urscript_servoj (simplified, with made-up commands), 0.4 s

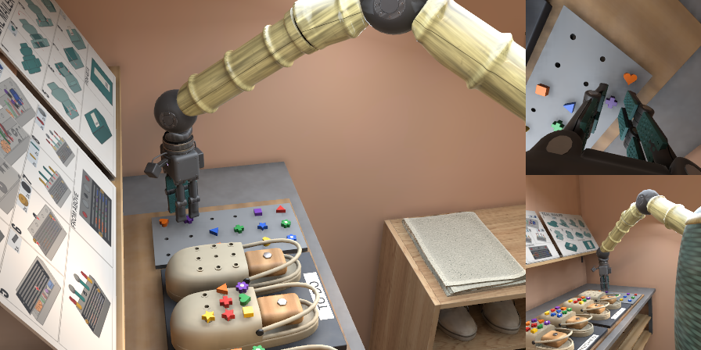R joints 125 18 -4 70 -8 -53 -46, 892 -475 63, 0 0 -100, 55 -84 0, 29. Torso joints 606. Camera 657 692 870, 4 -85 -52, -100 -5 0
servoj([2.1770, 0.3112, -0.0763, 1.2280, -0.1371, -0.9250, -0.7980])
rq_move(189)
set_torso([0.606])

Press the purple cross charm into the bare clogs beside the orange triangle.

servoj([2.1744, 0.3108, -0.0741, 1.2280, -0.1396, -0.9221, -0.8027])
